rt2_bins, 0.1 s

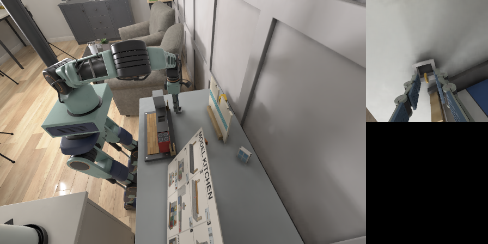R 440 125 48, -1 0 -100, -17 -99 0, 31. Base. Camera 429 -610 698, 4 68 -73, 99 -12 -5

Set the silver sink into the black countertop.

0 128 128 127 128 128 128 254 128 128 128
